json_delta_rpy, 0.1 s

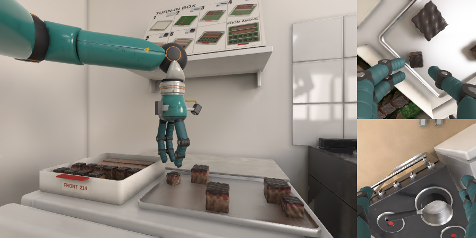R 389 -204 1168, 0 0 -100, 0 100 0, 126, tips 0 -75 146, 12 74 147, -12 74 147. L 444 374 917, 0 -1 -100, -27 -96 1, 33, tips 0 26 146, 12 -24 147, -12 -24 147. Base. Head 46 0. Camera 162 65 1008, 70 72 0, 72 -70 0

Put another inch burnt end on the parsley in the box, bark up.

{"left": {"position": {"x": 0.3, "y": -0.6, "z": -8.9}, "rotation": {"roll": 0.0, "pitch": 0.0, "yaw": 0.3}}}
